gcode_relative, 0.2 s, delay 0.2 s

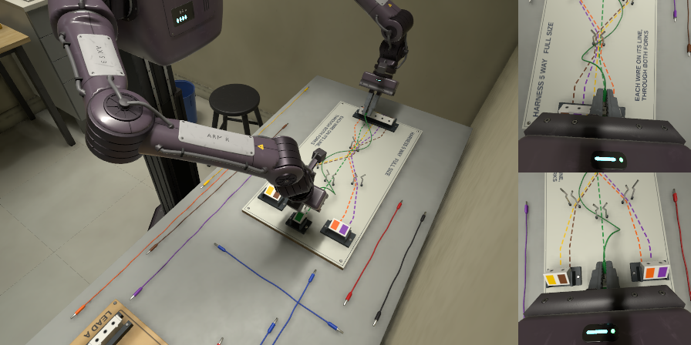R 523 -60 71, 0 50 -87, 100 0 0, 6. L 503 381 71, 0 -50 -87, -100 0 0, 6. Base. Camera 735 -578 772, -39 55 -74, 82 57 -1

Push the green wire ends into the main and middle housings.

T1 G91 G1 X0.0 Y-5.2 Z-3.2 A0.0 B0.0 C0.0 S0.0
T2 G91 G1 X0.1 Y5.6 Z-2.8 A0.0 B0.0 C0.0 S0.0
